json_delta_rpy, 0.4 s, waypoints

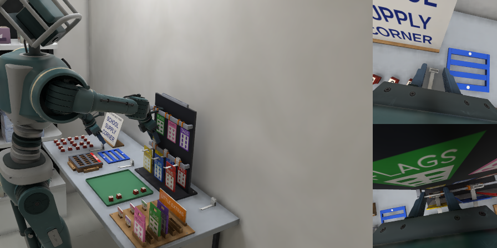R 586 72 183, 46 0 -89, 0 -100 0, 43. L 470 459 49, 50 -3 -87, -7 -100 0, 40. Base. Camera -289 -1354 866, 56 76 -34, 82 -57 7

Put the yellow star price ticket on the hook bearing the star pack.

{"right": {"rotation": {"roll": -0.2, "pitch": -0.8, "yaw": 0.0}, "grip": 0.52}, "left": {"position": {"x": -0.3, "y": -0.2, "z": 0.4}}, "base": {"forward": 0.8, "left": 0.3, "turn_left": 0.0}}
